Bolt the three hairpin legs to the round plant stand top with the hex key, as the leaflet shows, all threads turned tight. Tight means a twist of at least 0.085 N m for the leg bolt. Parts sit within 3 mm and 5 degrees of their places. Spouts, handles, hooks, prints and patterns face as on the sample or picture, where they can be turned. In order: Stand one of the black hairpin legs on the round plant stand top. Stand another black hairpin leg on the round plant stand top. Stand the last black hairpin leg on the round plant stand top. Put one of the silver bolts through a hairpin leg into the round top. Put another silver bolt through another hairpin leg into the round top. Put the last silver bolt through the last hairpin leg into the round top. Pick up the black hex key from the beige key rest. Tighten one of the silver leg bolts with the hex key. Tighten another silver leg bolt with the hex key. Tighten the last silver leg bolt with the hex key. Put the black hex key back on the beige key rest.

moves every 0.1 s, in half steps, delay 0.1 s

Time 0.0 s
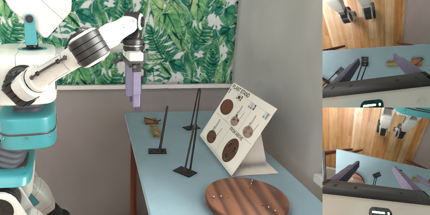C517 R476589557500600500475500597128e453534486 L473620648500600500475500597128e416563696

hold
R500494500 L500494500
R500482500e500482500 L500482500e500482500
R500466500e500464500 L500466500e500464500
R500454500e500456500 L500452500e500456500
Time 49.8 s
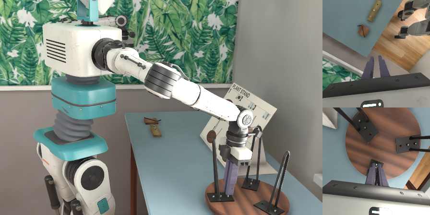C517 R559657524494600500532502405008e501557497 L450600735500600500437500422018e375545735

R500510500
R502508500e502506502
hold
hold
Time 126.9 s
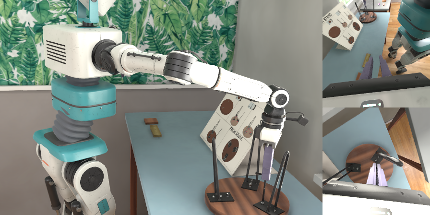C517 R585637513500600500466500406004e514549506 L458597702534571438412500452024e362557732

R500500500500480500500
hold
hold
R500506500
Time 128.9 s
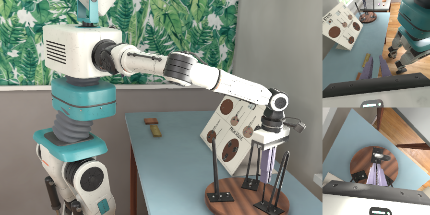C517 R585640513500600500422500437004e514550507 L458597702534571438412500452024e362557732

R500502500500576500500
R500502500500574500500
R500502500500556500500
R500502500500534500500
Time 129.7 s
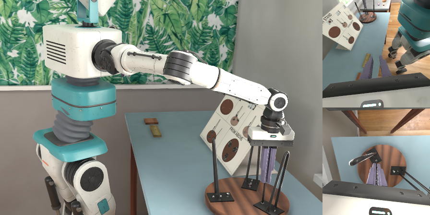C517 R585640513501600500400501500004e514549507 L458597702534571438412500452024e362557732

hold
hold
R500502500498494500500
R500498500498486500500
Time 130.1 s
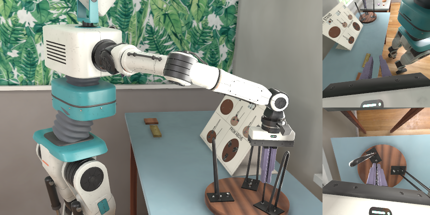C517 R585640513500600501400500501004e514550507 L458597703534571438412500452024e362557732

R498490500500486500500
R498476500500492500500
R488464504500486500500
R476460510500476500500
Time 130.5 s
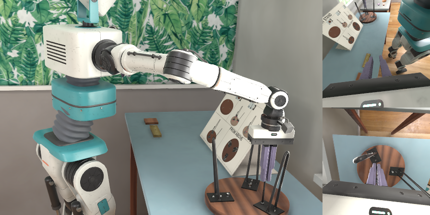C517 R585637513500600500400500493004e513548506 L458597702534571438412500452024e362557732

R460472519500470500500e474442491
R446488523500466500500e470448489
R440500525502464502500e468448493
R439504527502464502500e470454495
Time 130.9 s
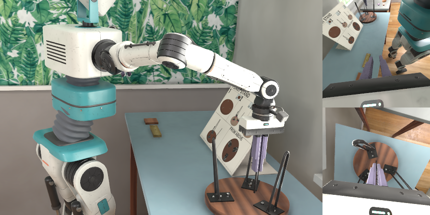C517 R577632516501600499404501471004e508536504 L458597702534571438412500452024e362557732

R439508527500464502500
R440508525500466500500
R452510519502472500500
R468510515502472502500
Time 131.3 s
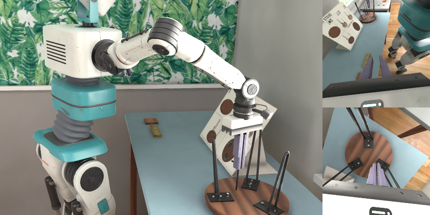C517 R565633521500600500414500449004e502526504 L458597702534571438412500452024e362557732

R484506508500444502500
R496502502500418500500
R500500500500432500500
R502500500500460500500
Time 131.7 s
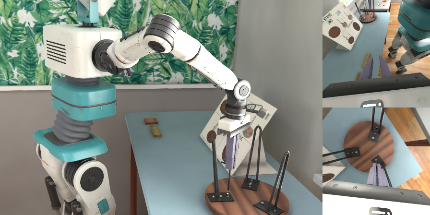C517 R559634524500600500444500417004e500526503 L458597702534571438412500452024e362557732

R500500500500482500500
R500500500
hold
hold
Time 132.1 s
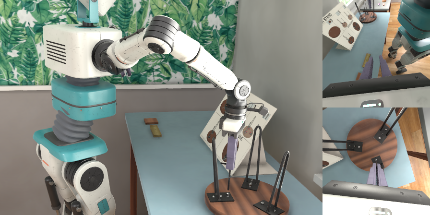C517 R559634524500600500460500408004e500526502 L458597702534571438412500452024e362557732

hold
R500500500500536500500
R500502500500570500500
R500508498500564500500
R500512500500544500500
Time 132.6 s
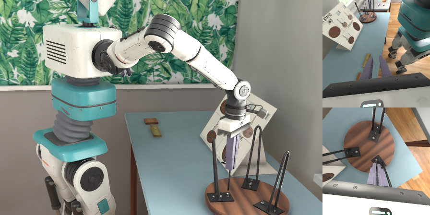C517 R559635524500600500433500425004e500525503 L458597702534571438412500452024e362557732

R500514500500522500500
R500512500
R500512500
R500510500500506500500
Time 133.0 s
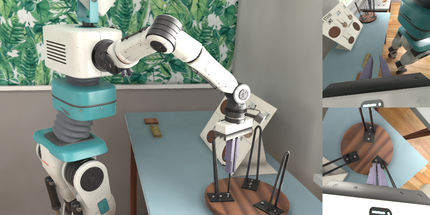C517 R559638524500600500423500436004e501526504 L458597702534571438412500452024e362557732

R500506500500530500500e502508498
R500502500500558500500
R500504500500584500500
R500504500500602500500
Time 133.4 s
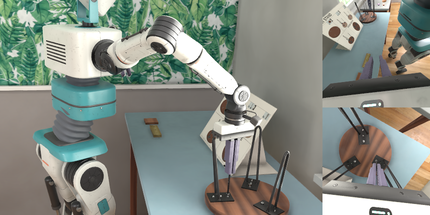C517 R559638524500600500411500455004e502527504 L458597702534571438412500452024e362557732

R500504500500608500500
R500504500500602500500
R500504500500564500500
R500504500500524500500
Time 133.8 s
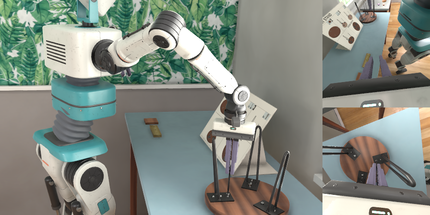C517 R559639524500600500407500536004e504523506 L458597703534571438412500452024e362557732

hold
hold
R500492500500496500500
R500482500500490500500
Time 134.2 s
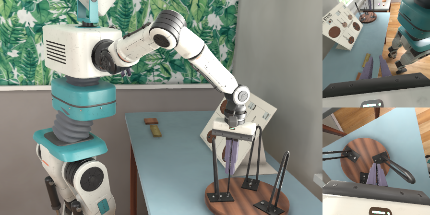C517 R559638524500600500408500540004e504523507 L458597702534571438412500452024e362557732

R500482500500470500500
R500490500500448500500
R502498500500422500500
R502502500500400500500
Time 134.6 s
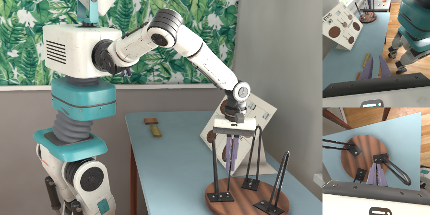C517 R559635524500600500401500511004e502522506 L458597702534571438412500452024e362557732

R500502500500390500500e492520484
R500500500500390500500
R500500500500390500500
R500500500500390500500
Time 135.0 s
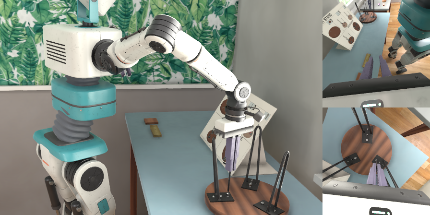C517 R559636524500600500418500443004e501526503 L458597702534571438412500452024e362557732

R500500502500390500500
R500500500500390500500
R500500502500390500500
R500500500500390500500
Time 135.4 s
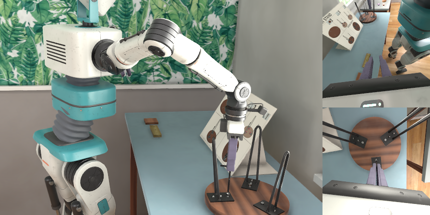C517 R559636524500600500497500400004e500528502 L458597702534571438412500452024e362557732

R500502500500390500500e494514492
R498502500500390500500
R500500502500390500500
R500500500500390500500
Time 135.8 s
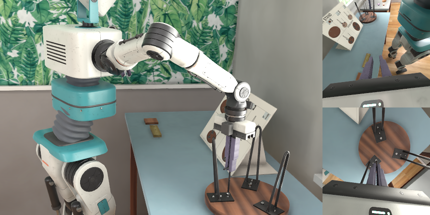C517 R559636524500600500573500431004e499530500 L458597702534571438412500452024e362557732

R500500500500390500500
R498500500500390500500
R498500500500390502500
R500500500500390502500
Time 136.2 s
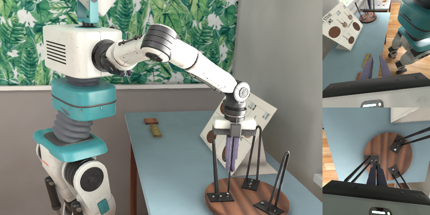C517 R559636524500600500600500508004e498531499 L458597702534571438412500452024e362557732

R500502498500390500500e496512494
R500500498500390500500
R500500500500388500500
R500500500500388500500
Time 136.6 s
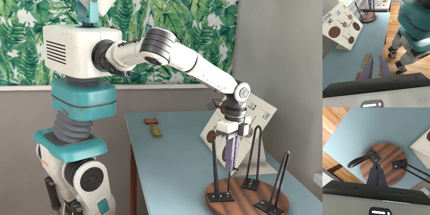C517 R559636524500600500569500572004e498534498 L458597702534571438412500452024e362557732

R500500500500390500500
R500500500500398500500
R500502500500436500500
R500500498500478500500
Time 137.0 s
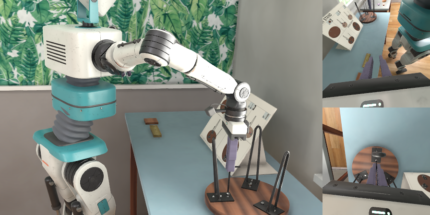C517 R559636524500600500488500599004e497534498 L458597702534571438412500452024e362557732

hold
R500500500
hold
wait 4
R500506500
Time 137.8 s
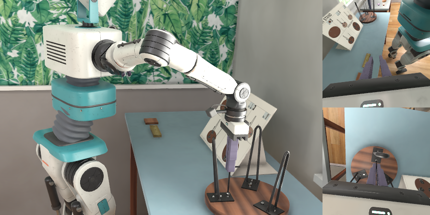C517 R559636524500600500485500599004e497534498 L458597702534571438412500452024e362557732

R500510500
R502510500
R500510502500504500500
R500508502500522500500
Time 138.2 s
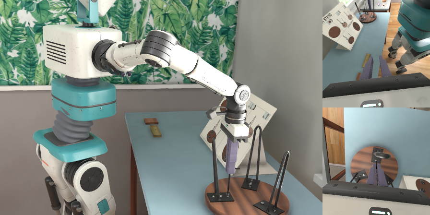C517 R559638524500600500485500599004e498535498 L458597702534571438412500452024e362557732

R500504502500546500500
R500504500500576500500e498502498
R500504500500600500500
R500504502500610500500
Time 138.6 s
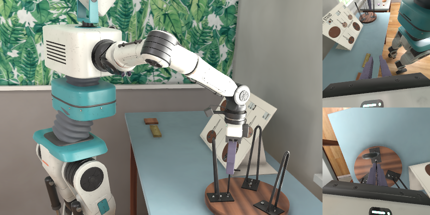C517 R559638524500600500528500596004e498535498 L458597703534571438412500452024e362557732

R500504502500612500500
R500504502502612500500
R500504500502610498500
R500504502500610500500
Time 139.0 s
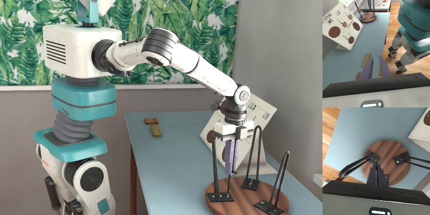C517 R559639524500600500590500543004e499534499 L458597702534571438412500452024e362557732

R500504502500612500500e500500500
R500504502500612500500
R500504502502612500500
R500504502502612500500
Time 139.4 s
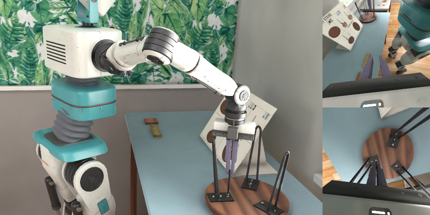C517 R559639524500600499593500462004e499533499 L458597702534571438412500452024e362557732

R500504502500610500500
R502504502500610500500
R502504502502612498500
R502504502502612498500e500494502
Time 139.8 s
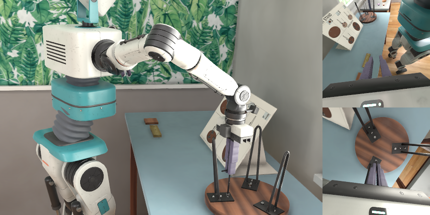C517 R559639524499600500534500406004e500531501 L458597703534571438412500452024e362557732

R502504500500610498500
R502504500500610500500
R502504500500612500500
R502504500500612498500
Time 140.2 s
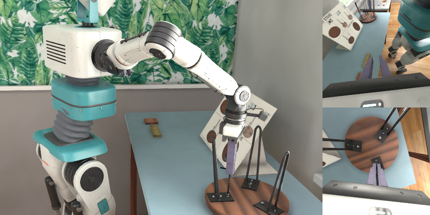C517 R559639524499600500463500407004e501530502 L458597703534571438412500452024e362557732

R500504500500612498500e502494504
R500504500500612500500
R500504500500610500500
R500504500500610500500
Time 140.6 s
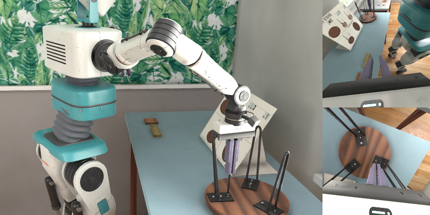C517 R559639524500600500403500476004e502528503 L458597702534571438412500452024e362557732

R500504500500604500500
R500504500500566500500
R500504500500524500500
hold
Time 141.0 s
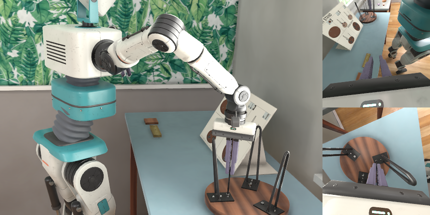C517 R559639524500600500406500534004e503525505 L458597703534571438412500452024e362557732

hold
R500492500500498500500
R500482500500490500500
R500484500500468500500
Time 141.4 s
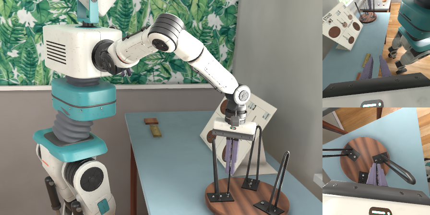C517 R559638524500600500406500534004e503525505 L458597702534571438412500452024e362557732

R500492500500442500500
R502498500500416500500e492514488
R502500500500398500500
R500502500500390500500
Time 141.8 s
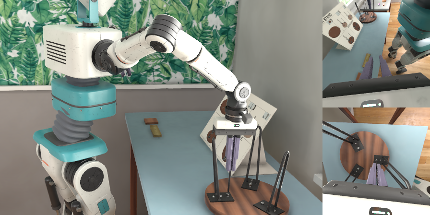C517 R559636524500600500400500494004e501526503 L458597702534571438412500452024e362557732

R500502502500390500500
R500500502500390500500
R500500500500390500500
R500500500502390500500
